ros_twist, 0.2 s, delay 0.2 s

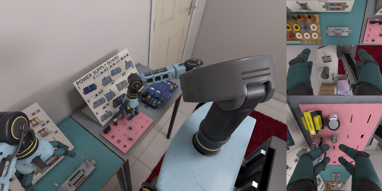R 456 -132 70, 0 31 -95, -100 -1 0, 21, tips 19 -19 131, 19 19 131, -19 18 131, -19 -19 131. L 383 282 319, 0 0 -100, 0 -100 0, 112, tips 19 66 131, 19 -66 131, -19 -66 131, -19 66 131. Base. Camera 70 247 814, 41 -55 -73, -79 -61 2

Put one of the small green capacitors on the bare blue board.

right_twist: {linear: {x: 0.001, y: -0.003, z: -0.041}, angular: {x: 0.00, y: 0.00, z: 0.00}}
right_gripper: {position: 0.022}
right_thumb: {thumb_x: 0.000, thumb_y: 0.000, thumb_z: 0.000}
right_index: {index_x: 0.000, index_y: 0.000, index_z: 0.000}
right_middle: {middle_x: 0.000, middle_y: 0.000, middle_z: 0.000}
right_ring: {ring_x: 0.000, ring_y: 0.000, ring_z: 0.000}
left_twist: {linear: {x: 0.000, y: 0.000, z: 0.000}, angular: {x: 0.00, y: 0.00, z: 0.00}}
left_gripper: {position: 0.112}
left_thumb: {thumb_x: 0.000, thumb_y: 0.000, thumb_z: 0.000}
left_index: {index_x: 0.000, index_y: 0.000, index_z: 0.000}
left_middle: {middle_x: 0.000, middle_y: 0.000, middle_z: 0.000}
left_ring: {ring_x: 0.000, ring_y: 0.000, ring_z: 0.000}
cmd_vel: {linear: {x: 0.000, y: 0.000}, angular: {z: 0.00}}
